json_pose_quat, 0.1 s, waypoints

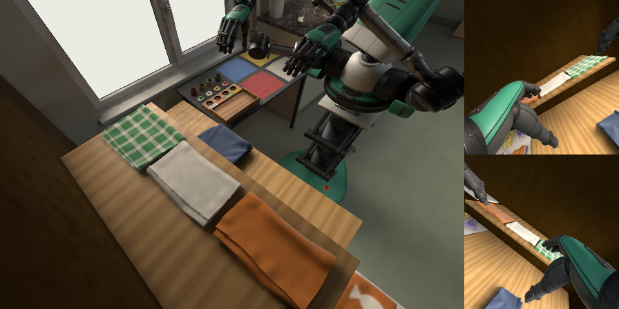R 513 -311 570, 38 22 -90, 87 23 43, 96, tips 15 -13 123, 21 106 124, 4 106 126, -13 107 122, -28 104 102. L 483 -86 574, 44 -13 -89, -90 -2 -44, 96, tips 15 12 123, 21 -106 124, 4 -106 125, -13 -107 122, -28 -103 103. Base. Camera 1011 206 949, -37 -45 -81, -71 70 -6
{"right": {"position": [0.513, -0.311, 0.570], "rotation": [0.089, 0.586, 0.778, 0.209], "gripper": 0.096, "thumb": [0.015, -0.013, 0.123], "index": [0.021, 0.106, 0.124], "middle": [0.004, 0.106, 0.126], "ring": [-0.013, 0.107, 0.122], "little": [-0.028, 0.104, 0.102]}, "left": {"position": [0.483, -0.086, 0.574], "rotation": [0.115, -0.682, 0.692, -0.205], "gripper": 0.096, "thumb": [0.015, 0.012, 0.123], "index": [0.021, -0.106, 0.124], "middle": [0.004, -0.106, 0.125], "ring": [-0.013, -0.107, 0.122], "little": [-0.028, -0.103, 0.103]}, "base": [0.000, 0.000, 0.000]}

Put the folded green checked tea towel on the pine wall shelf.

{"done": true}
